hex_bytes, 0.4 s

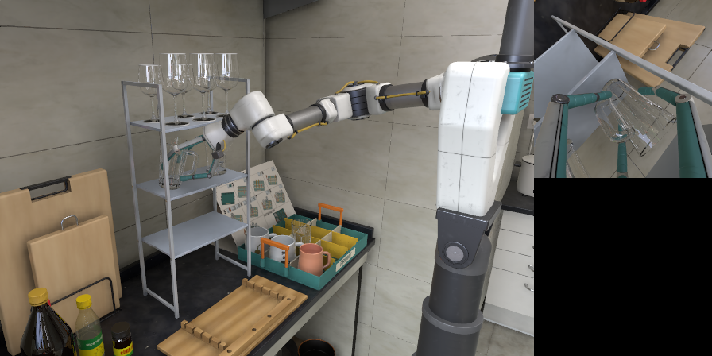R -253 313 1051, -77 60 22, -58 -80 17, 62, tips 0 -31 197, 35 18 199, -37 19 199. Base. Camera 746, 0 31 95, 100 -1 0

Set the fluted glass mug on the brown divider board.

8FE69055B800800800BAB8008008007EF81C7FF7F381E80D800800800
